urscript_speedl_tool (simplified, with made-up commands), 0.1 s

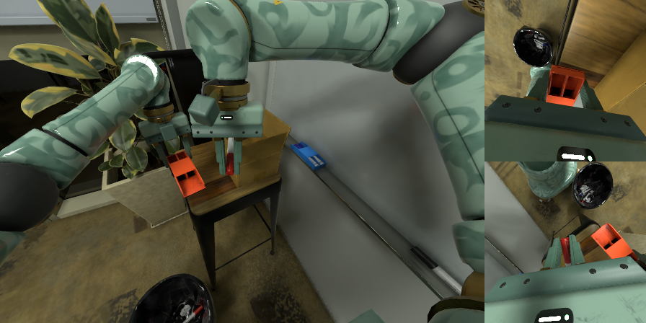R -24 225 225, -1 98 -18, -100 -1 -1, 17. L -187 315 350, 11 98 -16, 84 0 54, 55. Base. Head -20 43. Camera 1203, 0 68 73, 100 0 0

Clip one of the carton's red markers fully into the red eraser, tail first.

right: speedl(in_tool([0.019, 0.004, 0.006, 0.02, -0.01, -0.20]), a=5)
right: rq_move(234)
left: speedl(in_tool([0.000, 0.000, 0.000, 0.00, 0.00, 0.00]), a=5)
left: rq_move(153)
set_base([0.000, 0.000, 0.00])
set_head([0.00, 0.00])
